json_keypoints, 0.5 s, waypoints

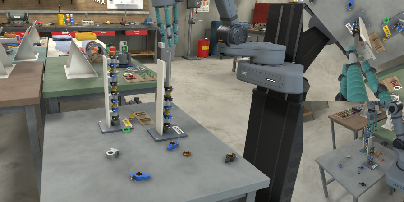R 460 -151 409, -18 0 -98, 98 -2 -18, 38. Base. Camera 1031 709 529, -47 -82 -34, -87 49 1
{"arm": {"points": [481.6, -151.5, 527.4, 431.2, -150.5, 414.7, 488.4, -151.7, 404.2]}, "base": [0.0, 0.0, 0.000]}

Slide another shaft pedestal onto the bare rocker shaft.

{"arm": {"points": [464.9, -157.8, 513.5, 417.4, -158.4, 400.3, 468.5, -157.9, 390.8]}}
